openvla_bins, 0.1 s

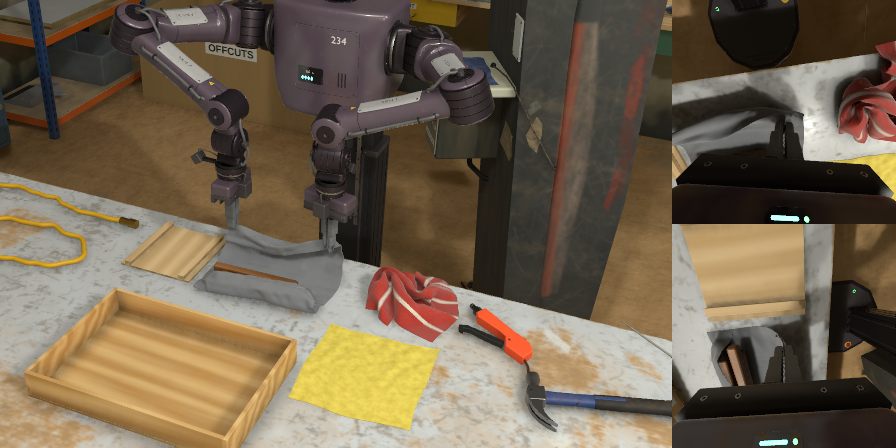R -240 -7 1934, -4 85 53, 37 -48 80, 2. L -15 35 1870, -3 85 52, 82 32 -47, 2. Base. Camera 1114, 3 -85 -53

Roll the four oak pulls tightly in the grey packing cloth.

129 131 137 128 128 128 9 130 131 136 128 128 128 9 128 128 128
